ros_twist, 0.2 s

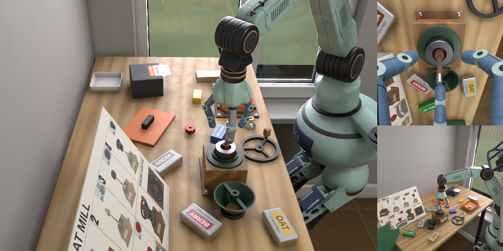R 428 270 169, -1 0 -100, -76 65 0, 68, tips 0 -42 147, 36 21 147, -36 21 147. Base. Camera 725 1061 792, -19 -78 -59, -98 22 3

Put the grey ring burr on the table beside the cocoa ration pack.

twist: {linear: {x: 0.000, y: 0.000, z: -0.161}, angular: {x: 0.00, y: 0.00, z: 0.00}}
gripper: {position: 0.068}
thumb: {thumb_x: 0.000, thumb_y: 0.000, thumb_z: 0.000}
index: {index_x: 0.000, index_y: 0.000, index_z: 0.000}
middle: {middle_x: 0.000, middle_y: 0.000, middle_z: 0.000}
cmd_vel: {linear: {x: 0.000, y: 0.000}, angular: {z: 0.00}}
